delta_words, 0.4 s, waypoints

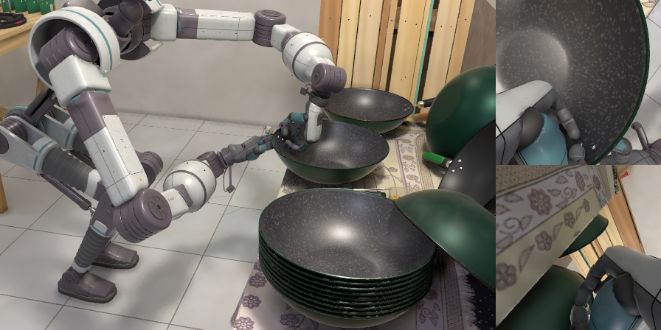R 114 729 1587, 75 -51 -41, 47 -2 88, 0, tips 24 46 133, 28 68 136, 8 55 79. L 130 721 1583, -73 55 41, -44 -83 35, 2, tips 24 -42 133, 27 -74 135, 9 -54 93. Base. Camera 1347, 1 46 89, 100 -2 0

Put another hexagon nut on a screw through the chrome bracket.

R right 3 up 2 near 2t501505497i500495498m500499501 L close 1t500500500i500500500m500500499 B500500500
